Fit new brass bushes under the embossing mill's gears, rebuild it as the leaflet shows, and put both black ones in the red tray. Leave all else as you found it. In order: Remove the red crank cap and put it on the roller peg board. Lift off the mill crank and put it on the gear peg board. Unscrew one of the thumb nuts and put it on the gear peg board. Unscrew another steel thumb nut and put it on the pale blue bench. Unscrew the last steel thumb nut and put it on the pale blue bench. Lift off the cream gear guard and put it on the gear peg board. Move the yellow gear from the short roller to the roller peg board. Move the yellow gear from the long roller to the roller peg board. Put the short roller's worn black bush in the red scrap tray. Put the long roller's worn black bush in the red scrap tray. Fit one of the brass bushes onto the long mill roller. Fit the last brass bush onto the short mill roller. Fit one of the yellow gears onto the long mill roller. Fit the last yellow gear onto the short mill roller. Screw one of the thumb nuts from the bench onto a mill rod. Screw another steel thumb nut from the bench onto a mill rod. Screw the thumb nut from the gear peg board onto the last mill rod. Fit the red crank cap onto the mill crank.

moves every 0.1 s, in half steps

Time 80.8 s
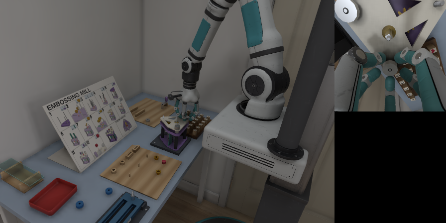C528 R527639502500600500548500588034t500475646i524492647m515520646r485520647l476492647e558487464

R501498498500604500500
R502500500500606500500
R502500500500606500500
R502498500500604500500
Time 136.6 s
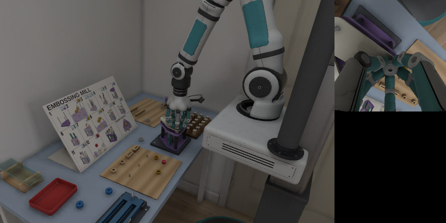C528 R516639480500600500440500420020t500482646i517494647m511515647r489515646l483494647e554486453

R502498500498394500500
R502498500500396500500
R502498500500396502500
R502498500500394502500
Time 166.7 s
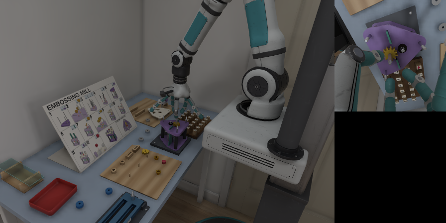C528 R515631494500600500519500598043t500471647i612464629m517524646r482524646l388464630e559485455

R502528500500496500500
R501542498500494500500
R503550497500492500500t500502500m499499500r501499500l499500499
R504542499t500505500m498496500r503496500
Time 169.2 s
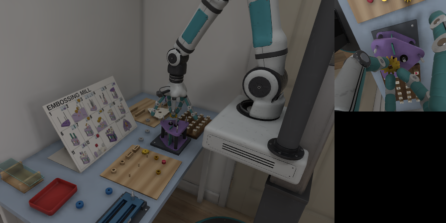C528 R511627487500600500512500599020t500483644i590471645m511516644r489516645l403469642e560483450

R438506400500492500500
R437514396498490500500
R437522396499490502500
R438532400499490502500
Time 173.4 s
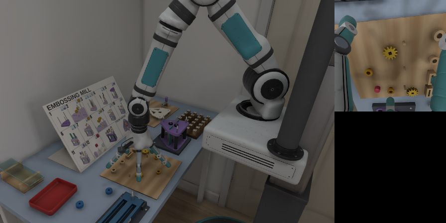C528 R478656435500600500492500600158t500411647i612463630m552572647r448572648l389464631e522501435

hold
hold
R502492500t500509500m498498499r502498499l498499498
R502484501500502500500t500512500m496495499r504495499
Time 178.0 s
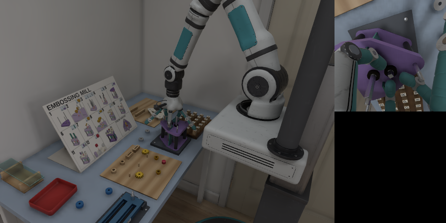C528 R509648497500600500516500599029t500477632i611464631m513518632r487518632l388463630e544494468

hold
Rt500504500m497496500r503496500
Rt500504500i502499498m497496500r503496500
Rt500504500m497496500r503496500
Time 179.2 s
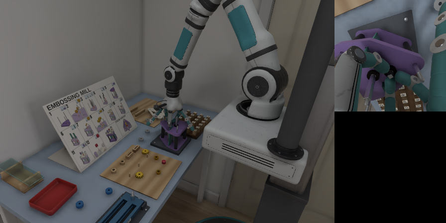C528 R509648497500600500516500599015t500484633i601467639m509512633r491512633l396466636e543495468

R502500500i501500499l506502504
R502502500l506502504
hold
Ri503499498l505502503
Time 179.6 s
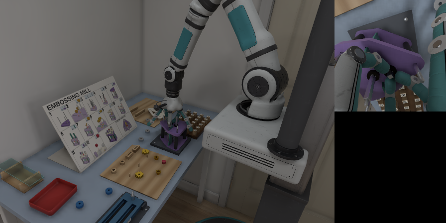C528 R509648497500600500516500599015t500484632i599468641m509513633r491512633l402468640e543495468

hold
Rl504501502
hold
R502496500
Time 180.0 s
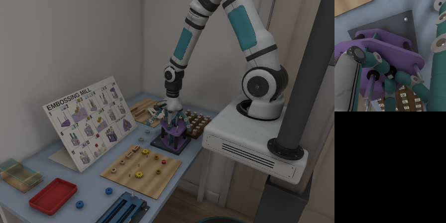C528 R509648497500600500516500599015t500484632i602467639m509513633r491512633l406469642e543495468

R502488500
R502478500
R502468500
R500460498
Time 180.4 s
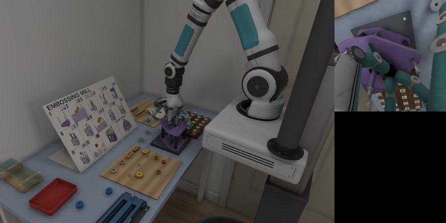C528 R509643497500600500516500599015t500484632i602467638m509513633r491512633l406469643e546492465

R485454483500496500500
R467452467500494500500
R443462446500494500500
R424474428500492500500
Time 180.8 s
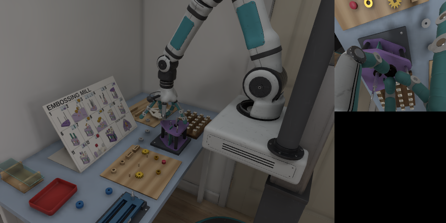C528 R499634488500600500512500599015t500484632i602467638m509512633r491512633l406469643e549488457

R416486418500490500500
R414494418498490500500
R416498418498490500500
R416500418499488502500
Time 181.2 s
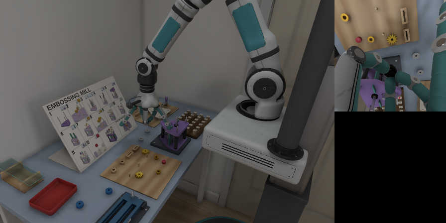C528 R480633470501600501504499600015t500484632i602467638m509512633r491512633l406469643e541490450

R413500417499488502500
R416498418499488502500
R416500418498488500500
R416500418498486500500
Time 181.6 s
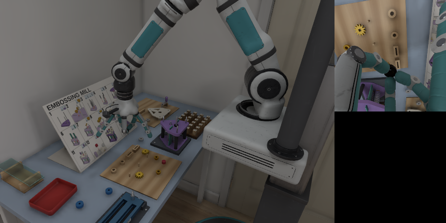C528 R461634452501600500494500600015t500484632i602467638m509512633r491512633l406469643e531495443

R416502418499486502500
R416504418499488502500
R416506420499488502500
R416508420499486502500
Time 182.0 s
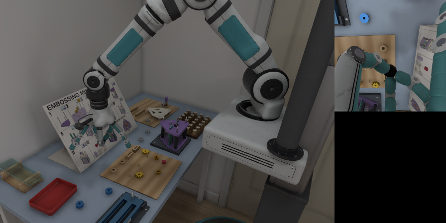C528 R444635436500600500486500599015t500484632i602467638m509512633r491512633l406469643e520504436

R416514420498488500500
R416518420500488500500
R418526419500488502500
R423532422499490502500
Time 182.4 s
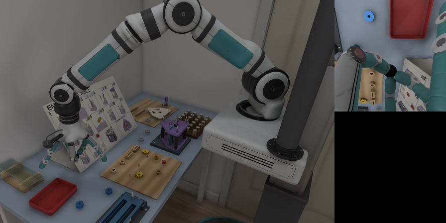C528 R422640416501600501475500597015t500484632i602467638m509512633r491512633l406469643e508518427

R429542429499490502500
R437552439499492502500
R453562454499494502500
R468564469499494502500
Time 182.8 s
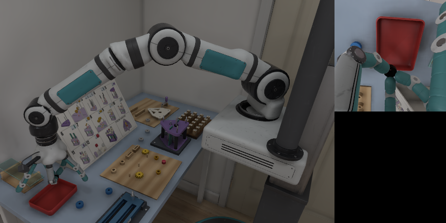C528 R410653404501600500470500595015t500484632i602467638m509512633r491512633l406469643e498538421

R484550485
R495534497499498502500
R500516500
hold
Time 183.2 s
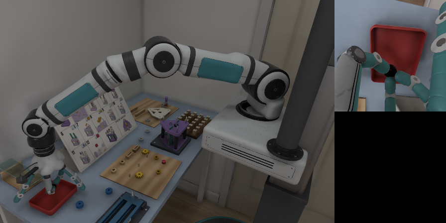C528 R408660402500600500468500595015t500484632i602467638m509512633r491512633l406469643e496547419

hold
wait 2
Rm499497498r503497498
R505496503
hold
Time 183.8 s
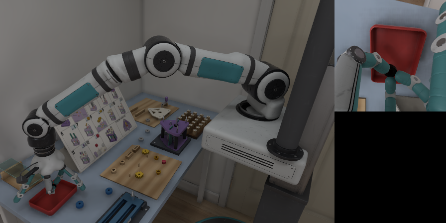C528 R408659403500600500469500595015t500484632i602467638m510512633r491512633l406469643e496547420

R502496501
hold
hold
R503512503
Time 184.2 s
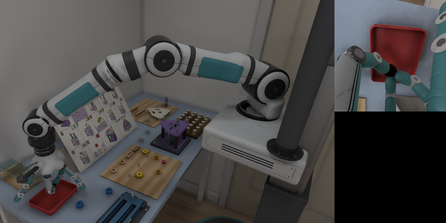C528 R408659403500600500469500595015t500484632i602467638m510512633r492512633l406469643e496547420

R501528506
R501544504
R502548501
R502538501
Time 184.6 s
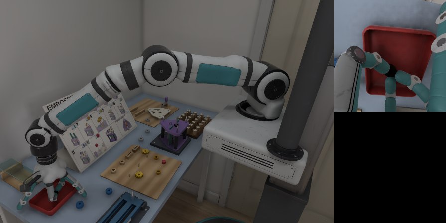C528 R408670403500600500469500595015t500484632i602467638m510512633r492512633l406469643e495554420

R502520501r501498498
R502508501t500501499m499499499r500499499
R502502501t500499500m500501500r500501500
Rm501501500r500501500
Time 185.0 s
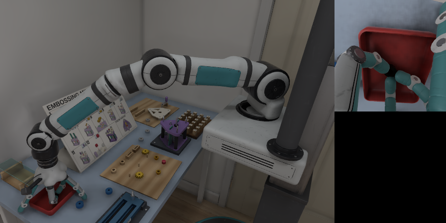C528 R408672404500600500469500595015t500484632i602467638m510512633r492513633l406469643e494556420

Rt500498500r499501500
Rt500496500i504499497m502503500r497503500l493498496
Rt500496500i505498496m502504500r496504500l488497493
Rt500497500i505498496l487496491
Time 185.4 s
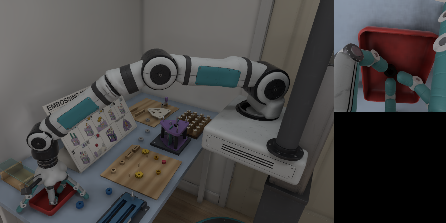C528 R408672404500600500469500595022t500480632i605466636m512515633r489515633l400467639e494556420

R504496499i504498496l489496491
R504484499i504499496l492497493
R504466501
R505442503500498500500i503499497
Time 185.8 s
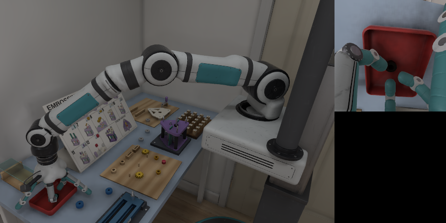C528 R408667403500600500468500595026t500479632i606466635m512517633r488517633l389464630e495553420

R510424508500494500500t500498501m501502500r499501500l498500499
R518416516500492500500t500498501
R531420523502492500500t500498500r499501500
R544426536502490500500
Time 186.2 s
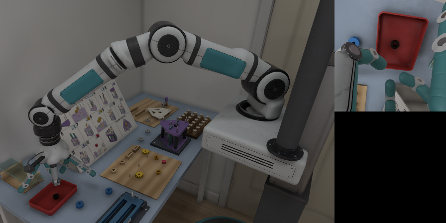C528 R413650407499600500463500593029t500477633i605466636m513518633r487518633l387464629e499537421

R557430546500488500500
R568436557500488498500
R578444565500486498500
R585452569500484498500
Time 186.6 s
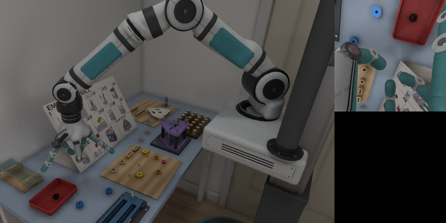C528 R425639418499600500455500589030t500477633i605466636m513519633r487518633l387464629e509517428

R588460573500482500500
R591468576502482500500
R592472578501482498500
R591476576501482498500
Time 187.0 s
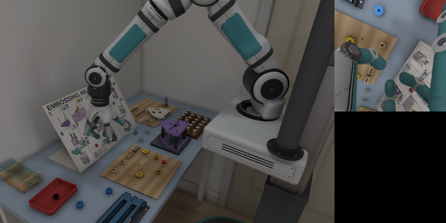C528 R447631437499600500441500581030t500477633i605466636m513519633r487518633l387464629e522501435

R594480578500482498500
R594484578500480498500
R594486578502480500500
R594490578502482500500
